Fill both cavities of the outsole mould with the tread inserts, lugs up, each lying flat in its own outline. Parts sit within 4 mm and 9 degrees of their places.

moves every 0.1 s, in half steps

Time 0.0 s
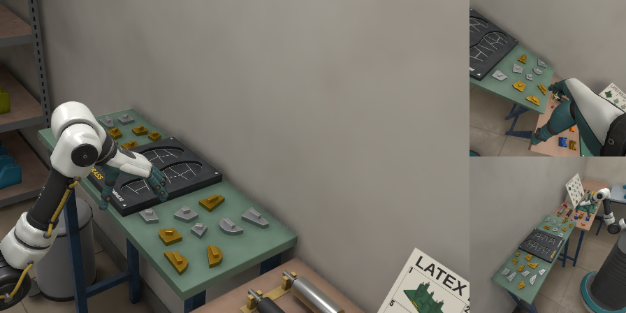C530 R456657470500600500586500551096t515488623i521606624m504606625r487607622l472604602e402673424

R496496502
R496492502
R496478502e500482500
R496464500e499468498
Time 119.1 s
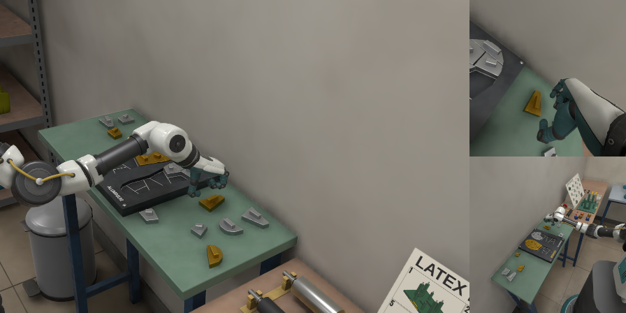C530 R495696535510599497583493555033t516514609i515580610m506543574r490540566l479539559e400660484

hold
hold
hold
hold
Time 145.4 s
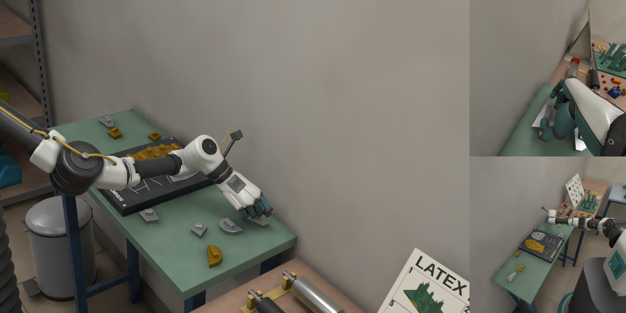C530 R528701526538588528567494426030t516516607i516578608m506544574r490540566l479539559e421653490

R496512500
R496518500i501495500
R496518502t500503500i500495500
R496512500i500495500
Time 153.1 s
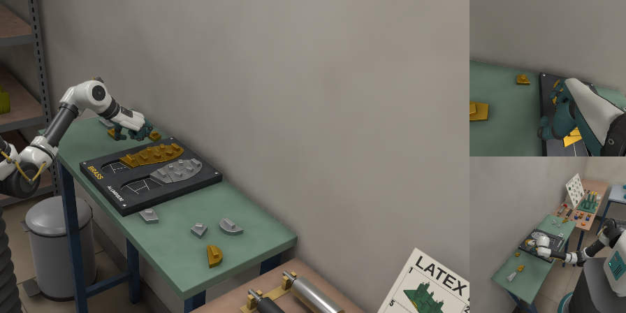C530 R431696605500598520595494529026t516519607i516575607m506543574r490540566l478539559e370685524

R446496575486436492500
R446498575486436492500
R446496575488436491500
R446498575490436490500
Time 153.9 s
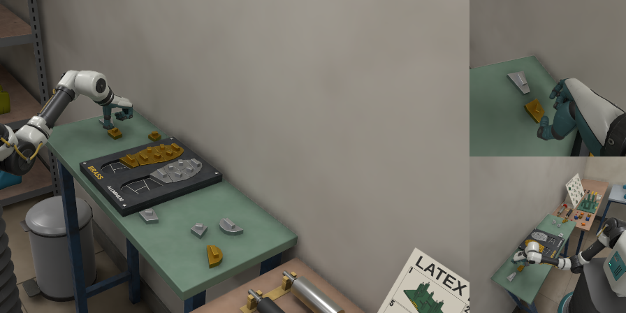C530 R413699631503600506547493588026t516519607i516575607m506543574r490540566l478539559e362680542

R487516514499486498500
R495510503
R499506498
hold
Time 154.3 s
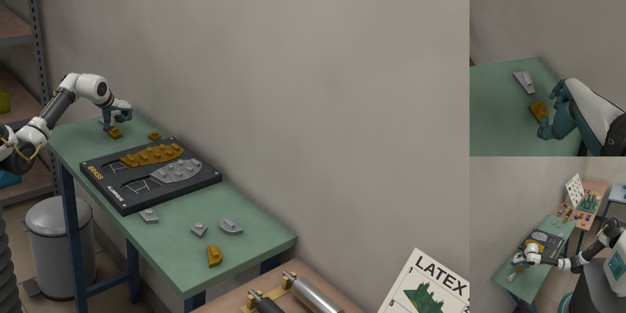C530 R412701632503600506544494590026t516519607i516575607m506543574r490540566l478539559e362679543

hold
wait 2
R496504497t501505499i501495500
R496512497
R496518497t500504500i500495500
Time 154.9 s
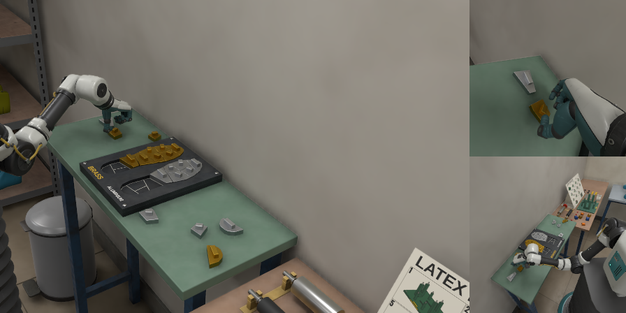C530 R412703632503600506544493590020t517522606i517571607m506543574r490540566l478539559e362680542

R497516499i500495500
R497510499i501495500
R497504499t501502500i501495500
Rt501503500i501495501
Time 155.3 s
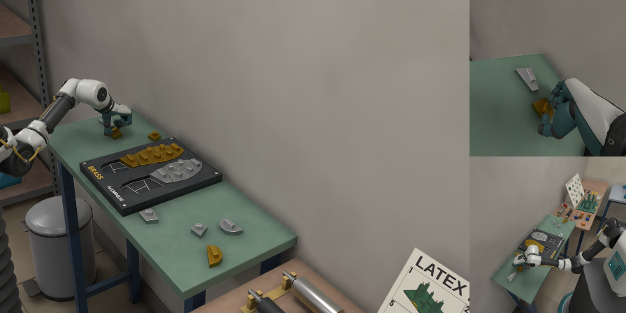C530 R412706632503600506544494590015t517524607i518565607m506543574r490540566l478539559e362680541

Rt500504500i500496501
Rt500504500i500495500
Rt500504500i500494500
Rt501504500i501494500
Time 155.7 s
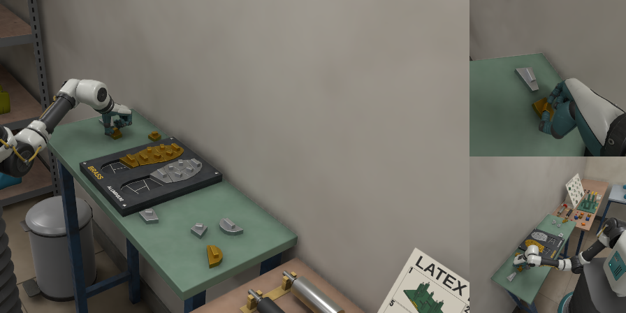C530 R412706632503600506544493590009t517528607i518561608m507543574r490540566l478539559e362680541

Rt500500499i500498499
Rt500504497i501496496m500500498r500500498l501500499
R497492499t501508496i502493495m500500497r500500497l501500497
R497480499i502492495m500500497r500500497
R498466501t501508496i502489495m500500497r500500497l501500497
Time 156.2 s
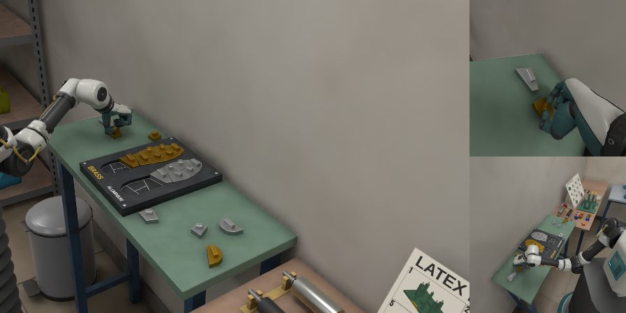C530 R412706632503600506544494590007t518530607i519560608m507543571r490540564l479539557e362680542

R497452499t500508496m500500497r500500497
R499450494501496497500m500500497r500500497l500500498
R502456483501488497500m500500497r500500497l500500498
R508470468500476500500
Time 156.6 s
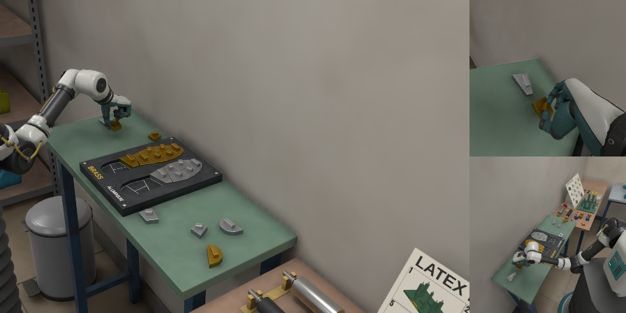C530 R412697631504600507541493591006t518531607i519560609m507543567r490540560l479539554e363679543

R513482449499464503500m500500497r500501497l500501498
R520490432498452501500
R523490421500444500500
R523488417500438500500m500501498r500501499l500501499
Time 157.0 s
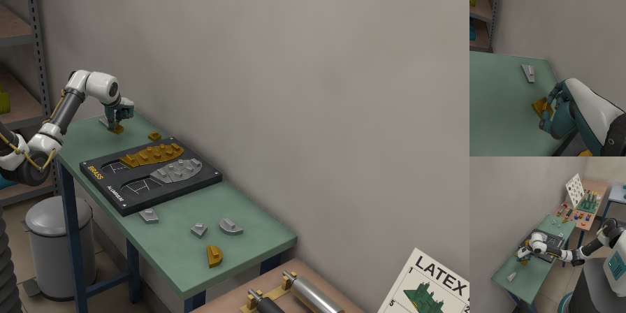C530 R416695619501600507513493599006t518531607i519560609m507543564r490541557l479540552e377682530

R521486413499436503500
R521484413499436503500
R519484414499436503500m500501500r499501499l500501499
R519488414498436501500
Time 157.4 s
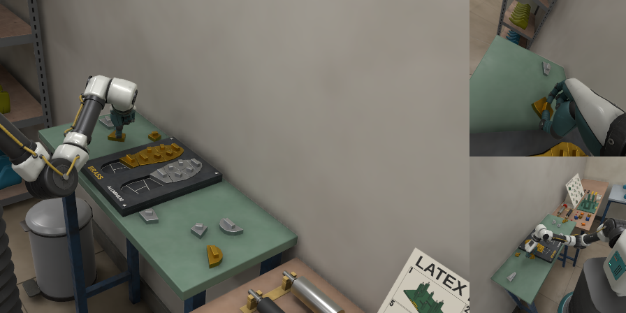C530 R421693602498600506470494595007t518531607i519560609m507545563r490542557l478541551e401674509

R521492413498436501500
R523494412498436501500
R524494414499436503500
R521498418499440503500
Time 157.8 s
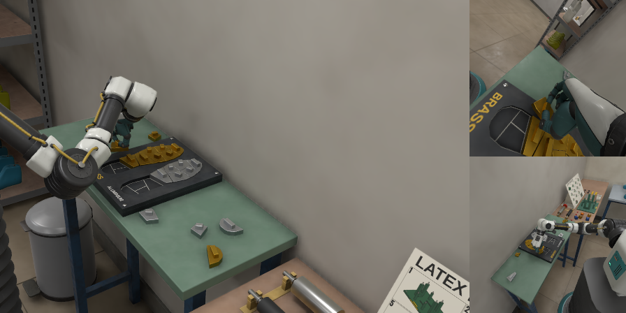C530 R425692585496600504433495574007t518531607i519560609m507545563r490542556l478542551e417659495

R519504423499444503500
R515510437500454500500
R510512456500468500500
R504514475498480501500
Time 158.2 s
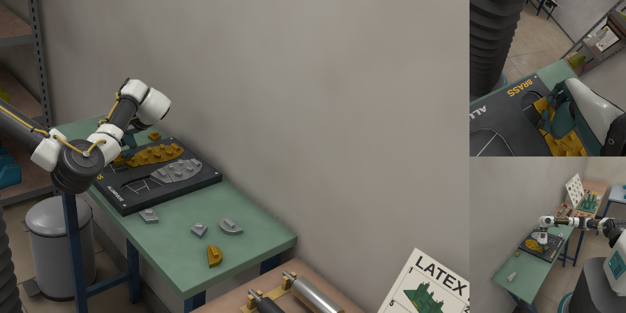C530 R428694573495600503413494549007t518531607i519560609m507545563r490542556l478542551e422652490

R500512488
R499508498
R498504501
hold
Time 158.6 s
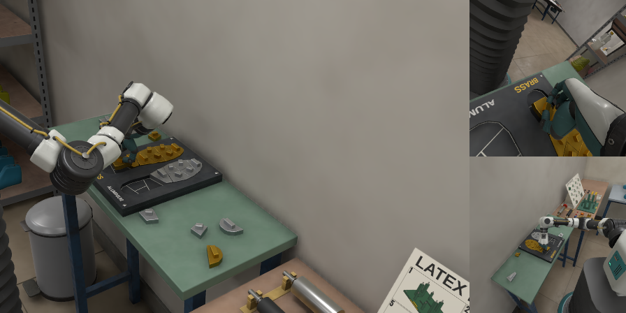C530 R429697571494600502411494545007t518531607i519560609m507545563r490542556l478542551e421654491

R498498501
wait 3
R497496499
hold
hold
R498496501501502497500
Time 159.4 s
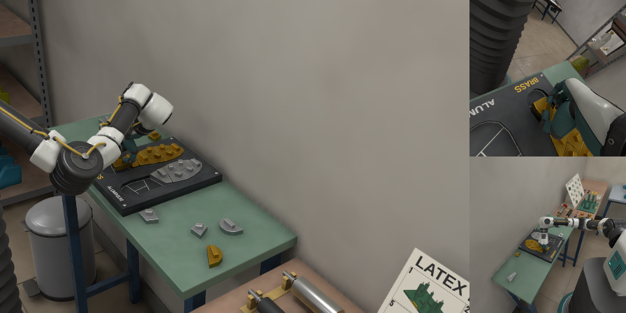C530 R429697571494600502411494545007t518531607i519560609m507545563r490542556l478542551e421654491

R500498500500504496500
R499502498
R497506499
R498508501
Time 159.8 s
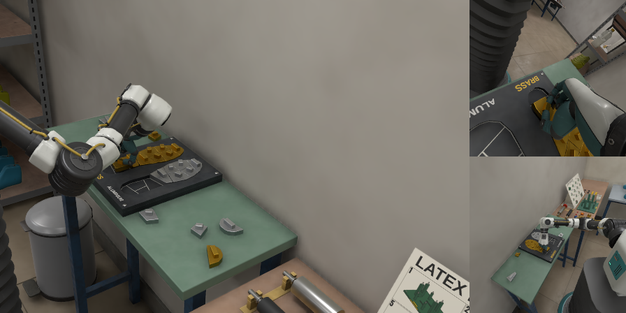C530 R429699571496600502412496547007t518531607i519560609m507545563r490542556l478542551e420654490

R498510501
R500508500
R502506499
R504502498
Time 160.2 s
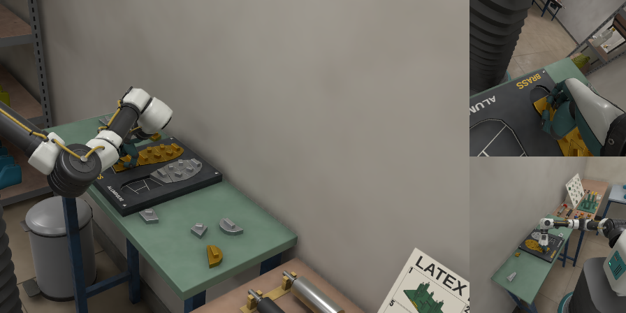C530 R430701571496600502412496547007t518531607i519560609m507545563r490542556l478542551e419656491

R502500499
hold
R499500498
hold
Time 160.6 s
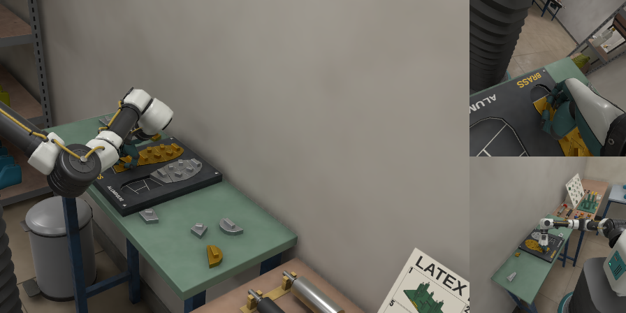C530 R430701571496600502412496547007t518531607i519560609m507545563r490542556l478542551e419656491

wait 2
Rt500504498i500494497
R497496499t500499500i500499500
R497492499t500498500i500502500
R498490501t500495501i500504500
R500484500t500494501i500508499m500499503r500499502l500499501
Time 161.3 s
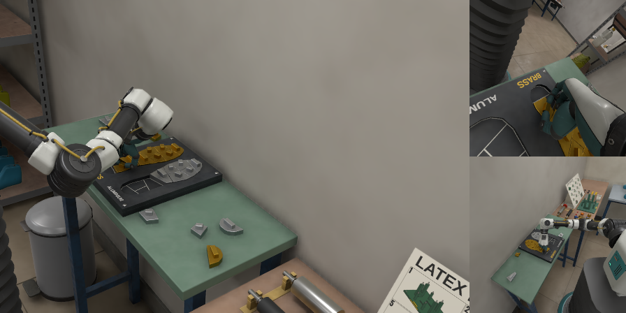C530 R430701571496600502412496547010t517529607i519562609m507545563r490542556l478542551e420656491

R501478502t500497499i499506499m500499507r501497503l501497503
R502474512504504498500t500500498i499503499m500498507r500499506l500499504
R505476529507508496500i499500499m500500506r500500504l500499503
R510482556512516493500t500502499m500500504r500499503l500501504
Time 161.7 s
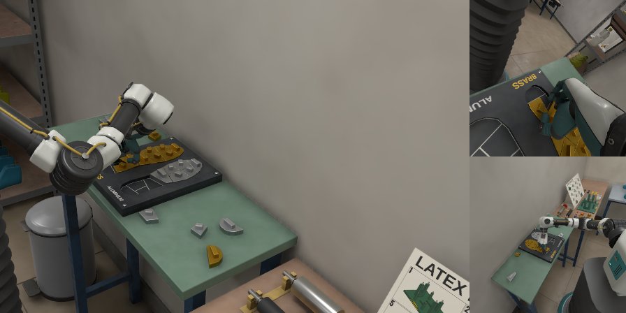C530 R431697572497600503413496548016t518525607i518568608m507543570r490540561l478540554e421654491

R516488580516522491500i500499500m500500503r500500502l501499504
R521492600521528488500r500500502l501499504
R525494612522530486500r500500502
R526496618522532481500r500500502
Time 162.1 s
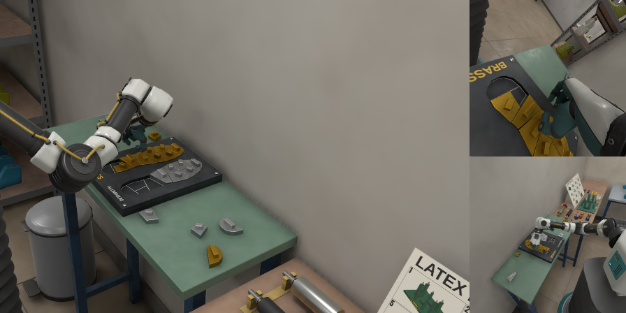C530 R436695592506599516422495563013t518527606i517567608m507543574r490540564l479539559e416662503

R526496618521534480500m500500501r500500502
R523496617522534479500
R524498615520532478500
R523504608518530479500
